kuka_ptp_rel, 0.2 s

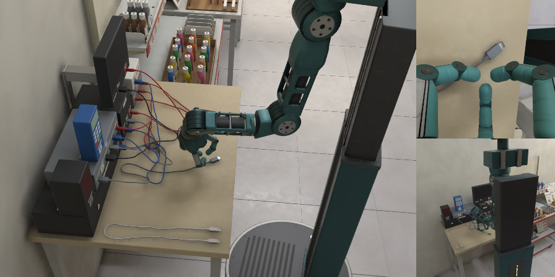R joints -22 1 98 -32 -88 -147, 359 33 45, -30 -25 -92, -91 37 20, 17, tips 0 -17 137, 14 8 137, -15 8 136. Torso joints 789. Base. Camera 69 1140 1220, 18 -70 -69, -97 -26 1

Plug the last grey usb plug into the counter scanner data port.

PTP_REL {A1 0.52, A2 -0.99, A3 -0.43, A4 -0.26, A5 1.49, A6 -0.30}
GRIP(17.1)
